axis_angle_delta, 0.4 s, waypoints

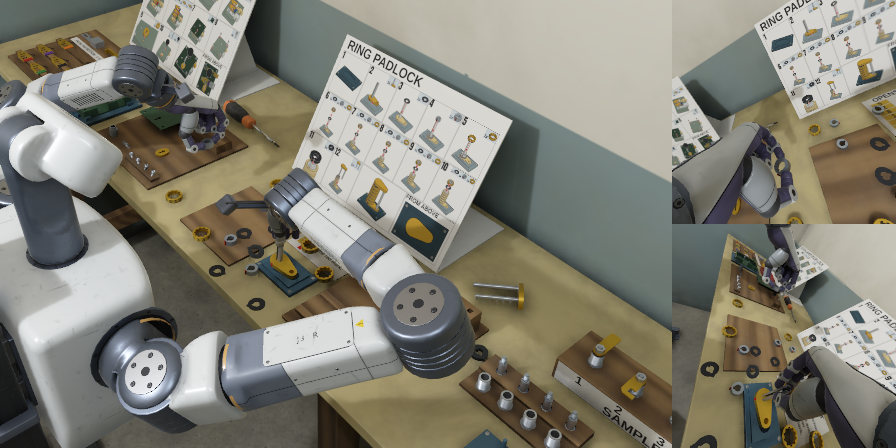R 418 -3 84, 4 12 -99, 56 82 12, 3, tips 16 38 124, 22 56 125, 4 55 125, -12 51 122, -28 53 110. L 450 262 118, 3 -15 -99, -99 -17 0, 9, tips 18 -30 107, 18 -63 108, 6 -45 63, -10 -43 56, -22 -42 51. Base. Camera -173 -817 952, 51 57 -64, 76 -65 1

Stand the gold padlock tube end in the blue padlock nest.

right position: 0.0 -0.4 -0.2; rotation: -1.00 0.07 0.01 2.6; gripper: 0.0; thumb: 0.0 0.9 -0.3; index: -0.1 -0.6 -0.2; middle: 0.0 -0.5 -0.2; ring: 0.0 0.0 0.0; little: 0.0 0.0 0.0
left position: 0.0 0.0 0.0; rotation: 0.49 -0.19 -0.85 0.2; gripper: 0.0; thumb: 0.0 -0.3 -0.2; index: 0.1 0.6 -0.3; middle: 0.0 0.0 0.0; ring: 0.0 0.0 0.0; little: 0.1 0.1 0.0
base: 0.0 0.0 0.0
